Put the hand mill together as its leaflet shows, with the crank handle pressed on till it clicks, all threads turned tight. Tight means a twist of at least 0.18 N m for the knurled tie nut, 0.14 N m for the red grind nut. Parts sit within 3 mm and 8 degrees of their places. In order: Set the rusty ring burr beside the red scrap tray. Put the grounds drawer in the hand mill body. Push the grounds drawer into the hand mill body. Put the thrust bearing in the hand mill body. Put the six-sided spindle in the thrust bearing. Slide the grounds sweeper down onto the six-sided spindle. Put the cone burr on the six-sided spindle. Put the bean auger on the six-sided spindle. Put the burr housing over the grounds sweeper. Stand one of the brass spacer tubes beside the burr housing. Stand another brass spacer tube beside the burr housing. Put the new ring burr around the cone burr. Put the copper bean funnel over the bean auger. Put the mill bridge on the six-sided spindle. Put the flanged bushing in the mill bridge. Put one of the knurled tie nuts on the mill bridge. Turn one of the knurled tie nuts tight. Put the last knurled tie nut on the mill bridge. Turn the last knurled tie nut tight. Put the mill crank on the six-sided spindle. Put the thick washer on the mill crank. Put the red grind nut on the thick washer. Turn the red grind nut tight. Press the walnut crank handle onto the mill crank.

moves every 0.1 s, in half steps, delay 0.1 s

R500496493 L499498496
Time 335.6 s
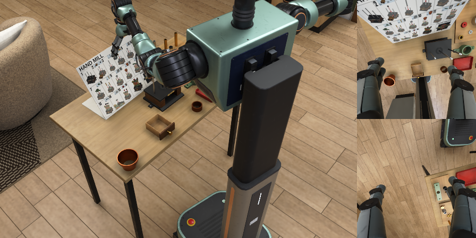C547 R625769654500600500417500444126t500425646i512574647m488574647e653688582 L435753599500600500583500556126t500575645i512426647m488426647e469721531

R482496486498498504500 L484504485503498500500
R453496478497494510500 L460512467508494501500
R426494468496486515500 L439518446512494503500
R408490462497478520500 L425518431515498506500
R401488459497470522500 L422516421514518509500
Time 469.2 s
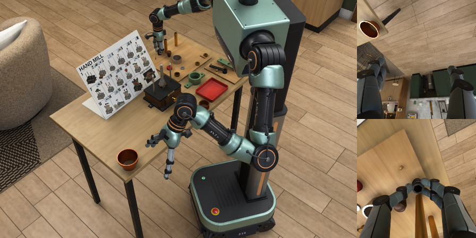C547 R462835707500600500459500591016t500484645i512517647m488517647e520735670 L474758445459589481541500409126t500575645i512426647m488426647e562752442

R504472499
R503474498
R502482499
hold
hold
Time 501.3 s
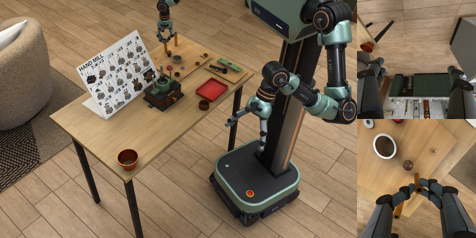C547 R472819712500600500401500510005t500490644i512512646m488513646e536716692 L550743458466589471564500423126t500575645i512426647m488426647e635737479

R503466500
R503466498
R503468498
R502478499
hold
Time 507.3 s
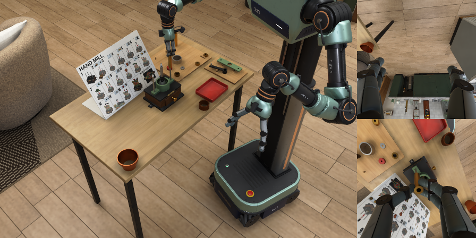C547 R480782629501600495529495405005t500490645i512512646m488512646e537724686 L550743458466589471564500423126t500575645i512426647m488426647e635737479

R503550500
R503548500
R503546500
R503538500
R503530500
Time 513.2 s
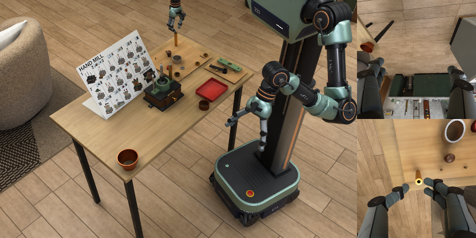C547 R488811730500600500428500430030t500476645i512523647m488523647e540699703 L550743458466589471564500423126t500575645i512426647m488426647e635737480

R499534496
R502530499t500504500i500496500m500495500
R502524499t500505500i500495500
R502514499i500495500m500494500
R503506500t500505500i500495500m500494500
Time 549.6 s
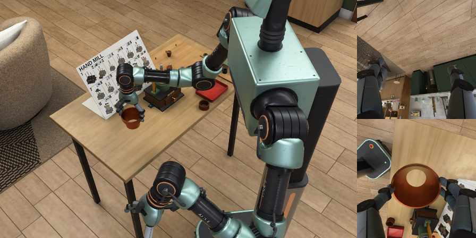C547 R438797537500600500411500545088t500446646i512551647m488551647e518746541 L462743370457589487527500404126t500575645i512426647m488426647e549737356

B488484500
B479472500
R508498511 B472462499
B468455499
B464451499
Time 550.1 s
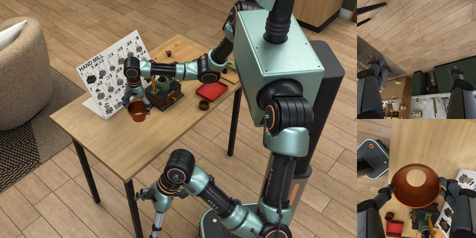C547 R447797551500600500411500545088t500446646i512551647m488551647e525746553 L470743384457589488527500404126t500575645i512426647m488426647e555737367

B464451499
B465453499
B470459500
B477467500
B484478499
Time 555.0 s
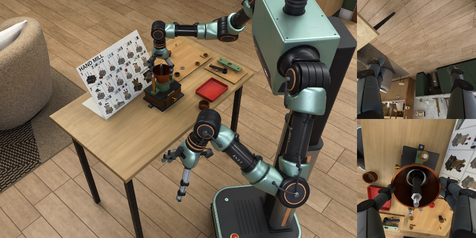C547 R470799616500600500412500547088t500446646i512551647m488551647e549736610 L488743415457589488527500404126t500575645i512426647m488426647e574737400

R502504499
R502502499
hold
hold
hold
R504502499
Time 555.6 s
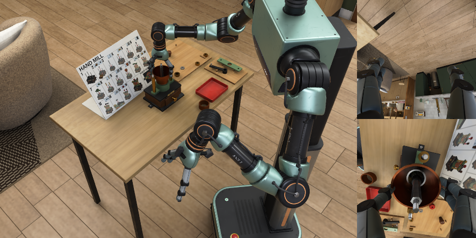C547 R470801616500600500412500547088t500446646i512551647m488551647e549737609 L488743415457589488527500404126t500575645i512426647m488426647e574737400

R504508499
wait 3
Rt500509500i500493500m500493500
Rt500499500i500500501m500500501
Rt500498500i500502500m500502500
Rt500498500i500503500m500503500
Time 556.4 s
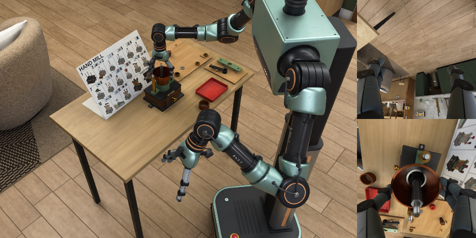C547 R470802616500600500412500547091t500444646i512553647m488552647e549737609 L488743415457589488527500404126t500575645i512426647m488426647e574737400

Rt500497500i500503500m500503500
R500494500t500494500i500506500m500506500
R500484500t500495500m500506500
R503474500t500508500i500496500m500496500
R506464501500506500500t500516500i500489500m500490500
R509460506500514500500i500489500
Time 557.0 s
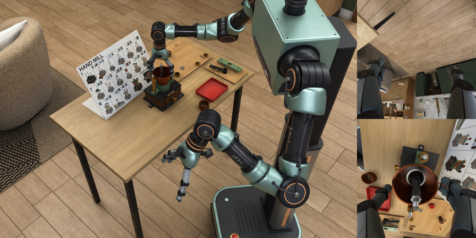C547 R470799616500600500412500547100t500440646i512558647m488558647e549736610 L488743415457589488527500404126t500575645i512426647m488426647e574737400

R522470519500524500500i500489500m500490500
R540488533500534500500i500489500m500489500
R555502546500538500500t500502500i500488500m500489500
R565512553500538500500t500505500i500488500m500489500
R572522556500538500500t500507500i500494500m500489500
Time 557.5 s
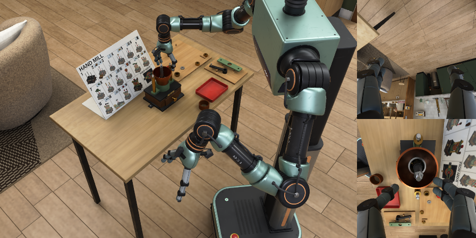C547 R477794622500600500425500567069t500454646i512540647m488541647e557731620 L488743415457589488527500404126t500575645i512426647m488426647e574737400

R577528555500538500500t500508500i500495500m500495500
R580532552500538500500t500507500i500499500m500499500
R579534551500538500500t500504499i500494499m500496499
R580536550498538501500t500503500i500497500m500497500
R583536550498540501500t500503499i500497499m500497499
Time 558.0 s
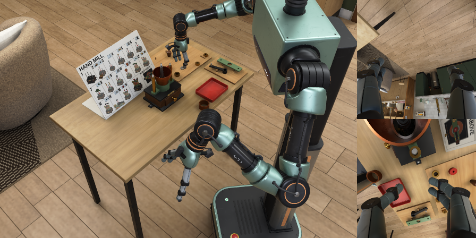C547 R497802637500600500453500588051t500464646i512532647m488532647e572717634 L488743415457589488527500404126t500575645i512426647m488426647e574737400

R581532547500538500500t500510499i500494499m500493499
R581532547500538500500t500502500i500499500m500499500
R581530544500538500500t500507499i500495499m500495499
R581528544500538500500t500498501i500503501m500503501
R580526542500538500500m500503500
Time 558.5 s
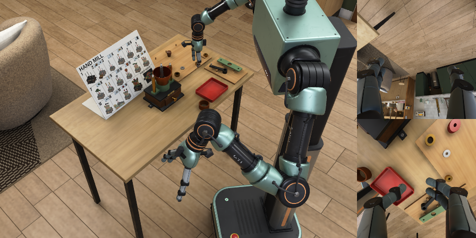C547 R518812650500600500488500599039t500470645i512527646m488527646e579702641 L488743416457589488527500404126t500575645i512426647m488426647e574737400

R581526541500540500500
R580524540500538500500t500499500m500502500
R580522540500538500500
R580522540500540500500
R576520538502538499500
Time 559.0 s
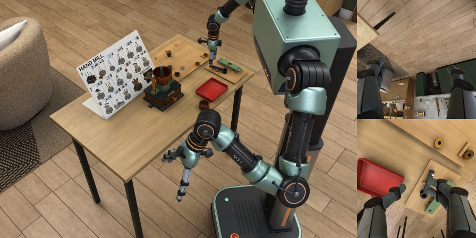C547 R539819661499600500524500597043t500469646i512530647m488530646e584697643 L488743415457589488527500404126t500575645i512426647m488426647e574737400

R575520536502538499500
R575520536500538500500
R567518532500534500500
R556516528500530500500
R540514520500524500500
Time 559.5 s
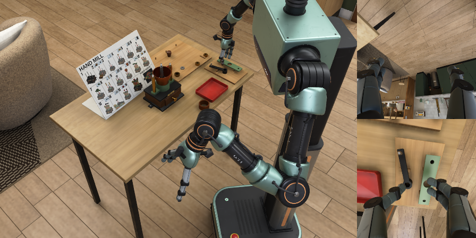C547 R559825671500600500556500583043t500469646i512530647m488530646e591700640 L488743416457589488527500404126t500575645i512426647m488426647e574737400

R527512512500518500500
R514506505502510499500
hold
hold
R502498499500500500500
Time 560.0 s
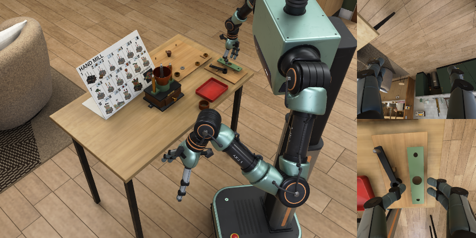C547 R565828674500600500567500575043t500469646i512530647m488530646e594704638 L488743416457589488527500404126t500575645i512426647m488426647e574737400

hold
R503508500
R501522502
R501532502
R502532499
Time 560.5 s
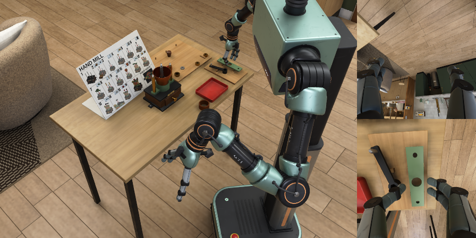C547 R565830675500600500567500574043t500469646i512530647m488530646e594708637 L488743415457589488527500404126t500575645i512426647m488426647e574737400

R502526499t500505500i500494500m500495500
R502518499
R502512499t500505500m500495500
Rt500505500i500494500m500495500
Rt500501500i500499500m500495500
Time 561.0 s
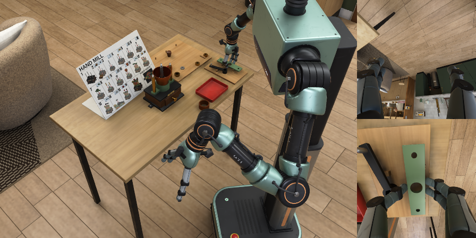C547 R565837675500600500567500575034t500474646i512525647m488525647e592717632 L488743415457589488527500404126t500575645i512426647m488426647e574737400

Rt500501500i500498500m500499500
Rt500511496i500491497m500493498
Rt500522492i500483494m500486495
Rt500528488i500479492m500480493
Rt500526489
R502494499t500526489i500478492m500480493
R502486499
R502480499
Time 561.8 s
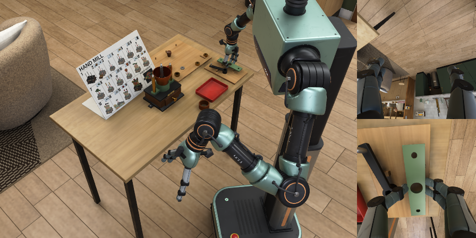C547 R565837675500600500567500574030t500476645i512523647m488523646e592717632 L488743416457589488527500404126t500575645i512426647m488426647e574737400

R502480499
R502480499
R502480499
R502484499498500501500
R502492499
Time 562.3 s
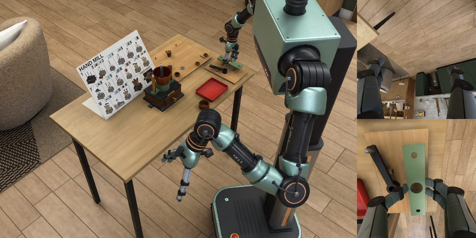C547 R565832675500600500567500574030t500476645i512523647m488523646e594711635 L488743416457589488527500404126t500575645i512426647m488426647e574737400

hold
hold
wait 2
R500498497
hold
hold
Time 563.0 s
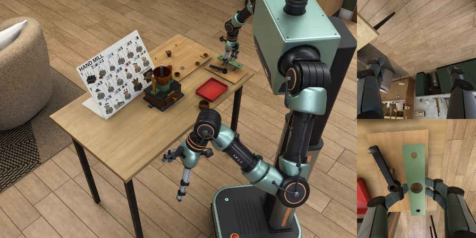C547 R565831675500600499567501574030t500476645i512523647m488523646e594710636 L488743416457589488527500404126t500575645i512426647m488426647e574737400

hold
R487488492500490500500
R468478484500478500500
R445470474500470500500
R425464464500466500500
R411460459500464500500
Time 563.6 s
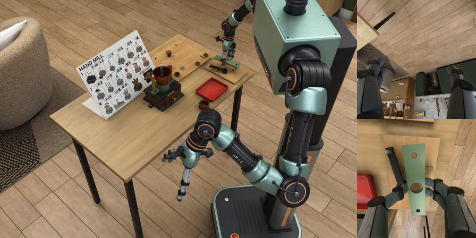C547 R558828672500600499556501583030t500476645i512523647m488523646e592706638 L488743416457589488527500404126t500575645i512426647m488426647e574737400

R411462459500464500500
R410460458500466500500
R409458456500466500500
R412456456498466501500
R413454458500466503500
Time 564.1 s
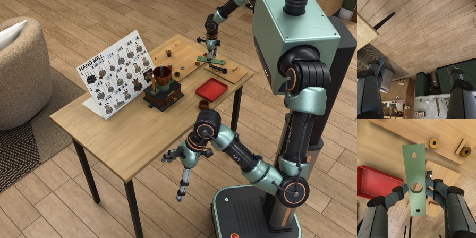C547 R534818661501600500526500596030t500476645i512523647m488523646e583700642 L488743416457589488527500404126t500575645i512426647m488426647e574737400

R416452458501468502500
R416450458500468500500
R417446457500468500500
R423444458500470500500
R425440457498470501500
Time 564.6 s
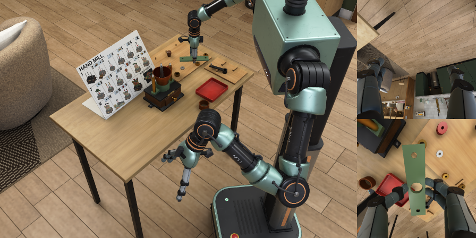C547 R510805650500600500496500600030t500476645i512523647m488523646e576702642 L488743416457589488527500404126t500575645i512426647m488426647e574737400

R423438455498470501500
R425436451501470502500
R427438447501470502500
R432442443500468500500
R435448437500466500500
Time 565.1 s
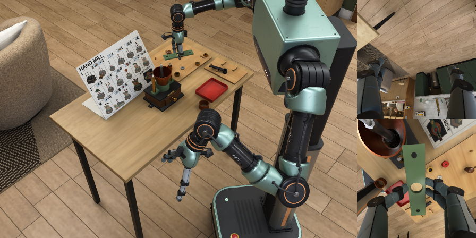C547 R490790638500600500468500595030t500476645i512523647m488523646e567712637 L488743416457589488527499404126t500575645i512426647m488426647e574737400

R435458431500464500500
R441472429501464502500
R453486435501464502500
R466498445500466500500
R478514464500472500500
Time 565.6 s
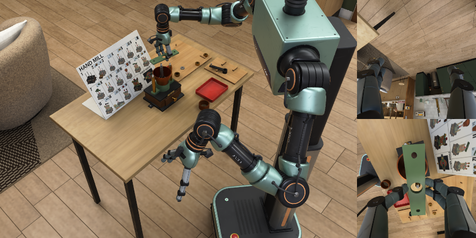C547 R473781620499600500439499579030t500476645i512523647m488523646e553728622 L488743415457589488527500404126t500575645i512426647m488426647e574737400

R490528480501480502500
R500536493501490502500
R502534499
R503522500
hold
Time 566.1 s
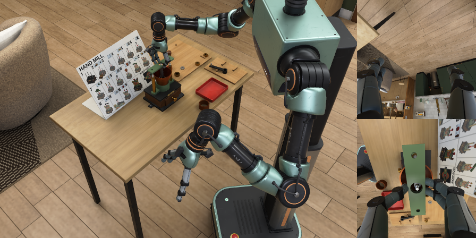C547 R470788615499600500428499569030t500476645i512523647m488523646e550734613 L488743415457589488527500404126t500575645i512426647m488426647e574737400

R503498500500500500500
hold
R503498500m500479492
R504508502
R505518504501498502500
R504516502
